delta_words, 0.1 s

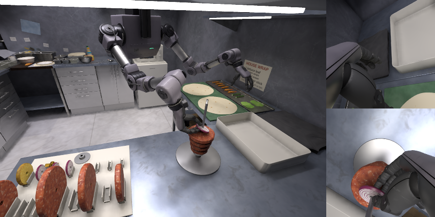R 155 393 532, 89 42 19, -39 91 -16, 10, tips 15 35 124, 22 60 125, 5 60 125, -12 43 56, -28 40 51. L 525 383 970, 0 100 0, -63 0 78, 96, tips 15 12 123, 26 -105 124, 5 -106 125, -16 -106 122, -40 -102 103. Base. Camera 590, 0 50 87, 100 -1 0

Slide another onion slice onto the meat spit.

R right 0 open 3t500497500i500499500m500501500r500500500l500500500 L right 0
